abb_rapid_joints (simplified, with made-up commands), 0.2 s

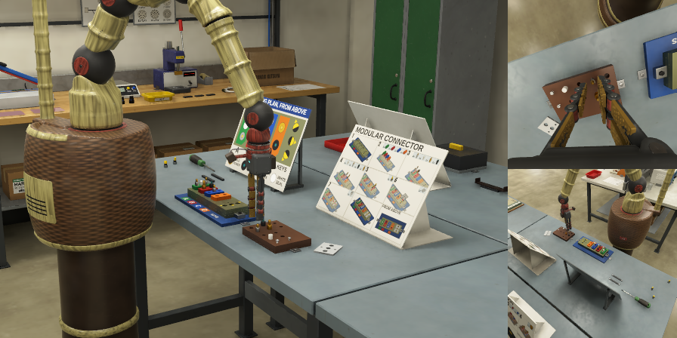R joints 71 28 42 84 0 26 -41, 210 -522 81, 0 0 -100, 50 87 0, 21. Torso joints 413. Base. Camera -1179 -1857 725, 69 67 -26, 70 -72 0
MoveAbsJ [71.0,27.7,41.6,84.3,0.1,26.5,-41.1], v10, fine, tool0;
g_MoveTo 21.2;
Set_torso [413.2];
Set_base [0.0,0.0,0.0];

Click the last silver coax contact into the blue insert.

MoveAbsJ [71.0,28.0,41.7,84.1,-0.1,26.2,-40.9], v10, fine, tool0;
